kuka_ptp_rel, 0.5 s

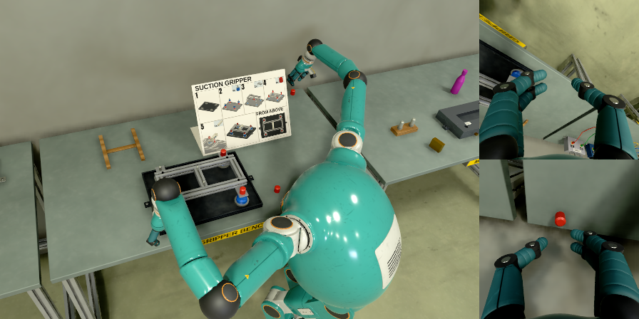R joints 114 100 -102 52 115 -68 -97, 524 -705 84, 30 -10 -95, 33 94 1, 35, tips 0 -27 146, 12 25 147, -12 26 147. L joints 101 119 -52 117 -65 96 119, 381 417 198, 14 0 -99, 0 100 0, 38, tips 0 28 145, 12 -27 147, -12 -27 147. Torso joints 387. Base. Camera -143 887 1242, 36 -60 -72, -82 -56 6

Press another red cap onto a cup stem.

R: PTP_REL {A1 -5.31, A2 -0.15, A3 -0.42, A4 2.45, A5 2.75, A6 5.65, A7 0.33}
R: GRIP(26.2)
R: SET_thumb({thumb_x 0.0, thumb_y 4.8, thumb_z -0.3})
R: SET_index({index_x 0.0, index_y -4.7, index_z 0.1})
R: SET_middle({middle_x 0.0, middle_y -5.1, middle_z -0.3})
